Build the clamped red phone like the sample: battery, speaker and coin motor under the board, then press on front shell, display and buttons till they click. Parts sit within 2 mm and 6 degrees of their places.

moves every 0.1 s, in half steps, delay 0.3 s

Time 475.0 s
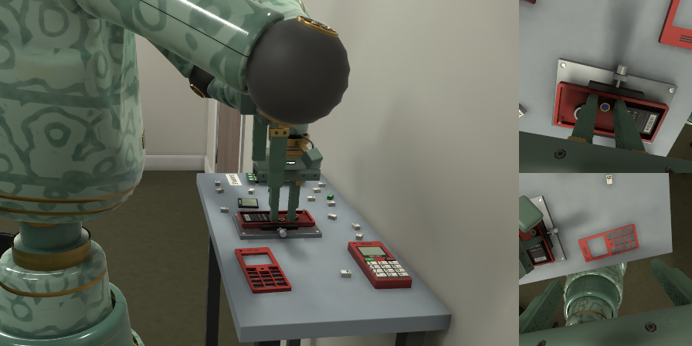C518 R507561450500600500520500402110e510514378 L517597491500600501402500478021e477543549

hold
hold
L498490499
L498472499
L501460509500494500500
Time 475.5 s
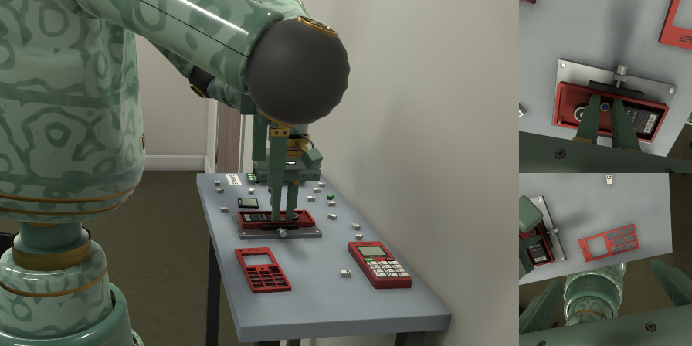C518 R507561450500600500520500402110e510514378 L517597491500600501402500478015e477543549

L500458526500484500500
L498466558500464500540e492486551
L497478596500440500540e474488578
L495488621499424502540e461484594
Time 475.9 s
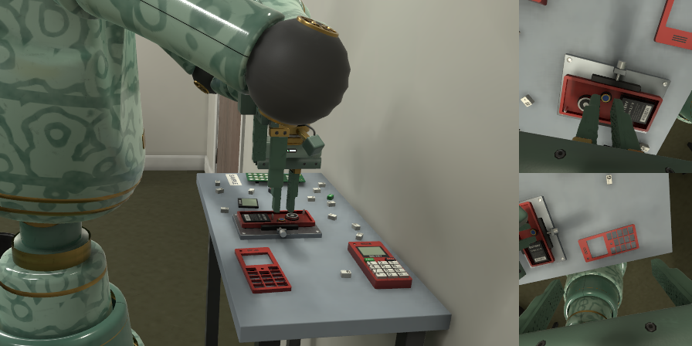C518 R507561450500600500520500402110e510514378 L517591493500600501403500475015e478541551

L495492628499418502514e455480594
L495498628502418501500e449480587
L497504627502418501500e444480578
L497510627500418500500e441480569
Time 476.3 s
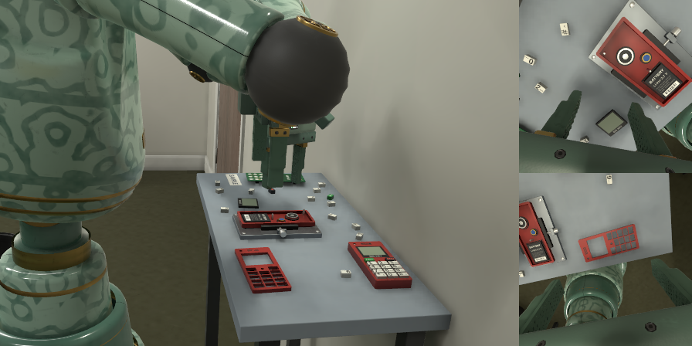C518 R507561450500600500520500402110e510514378 L516586514500600501425500433064e473537567

L497516628500418500500e441480560
L495518611502430501500
L497514581502448501500
L498508547500470500500
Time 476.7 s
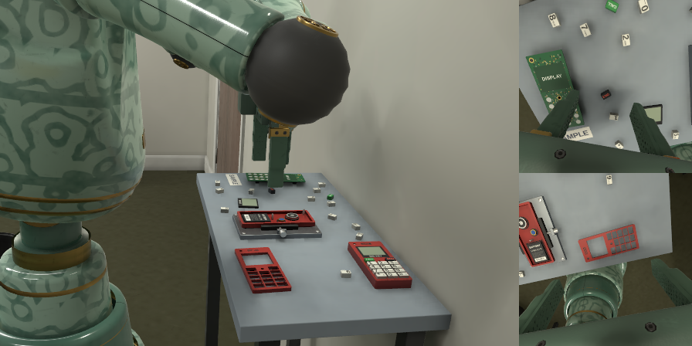C518 R507561450500600500520500402110e510514378 L515587542500600501479501402064e461533585

L499504517500488500500
L499500502
hold
hold
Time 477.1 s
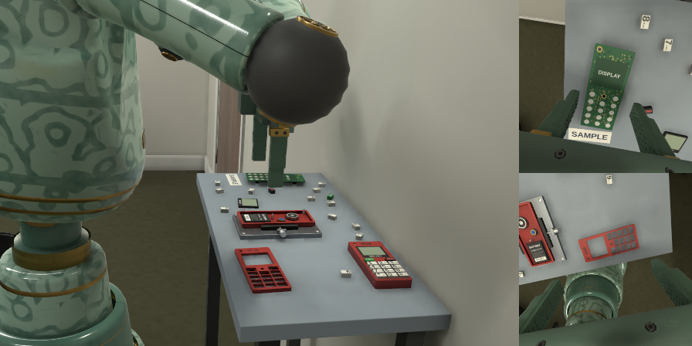C518 R507561450500600500520500402110e510514378 L515590558500600501513501401064e453530592

hold
L498520499
L498538499
L498538499
L500528500
